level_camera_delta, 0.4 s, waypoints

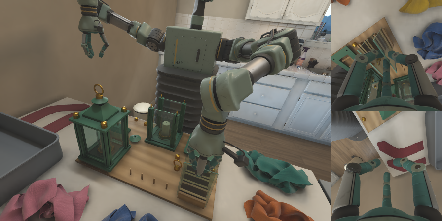R -307 169 753, 0 100 0, -98 0 -22, 34, tips 0 -25 146, 22 13 146, -22 13 146. L 132 362 313, 2 100 2, -36 2 -93, 11, tips 0 12 147, 12 -7 146, -12 -7 146. Base. Camera 530, 5 50 87, 100 -9 0

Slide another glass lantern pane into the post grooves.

R500500500500500500501i500501500m500500500 L500500500500500500494t500499500i495503500m501501500 B500500500
